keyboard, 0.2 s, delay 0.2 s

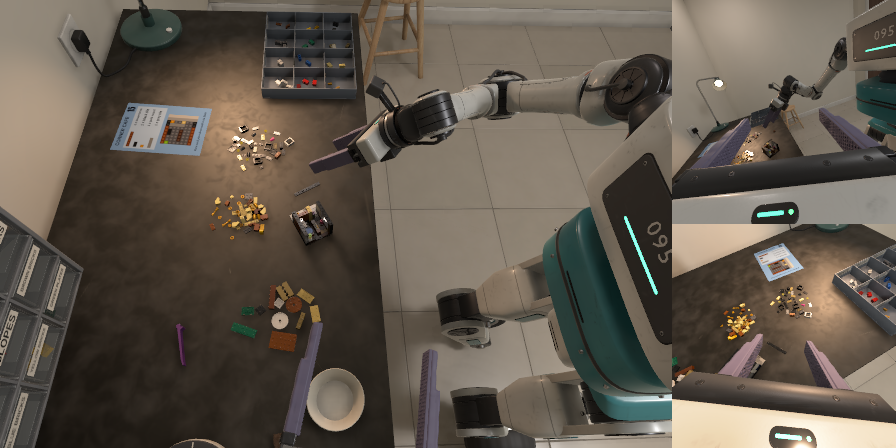R 13 682 523, -64 73 23, 53 20 82, 78. L 64 498 100, 19 7 98, 97 11 -20, 128. Camera 1543, 4 88 47, 100 -4 0

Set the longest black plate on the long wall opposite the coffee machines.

R> a19 f26 s4 e9 l6
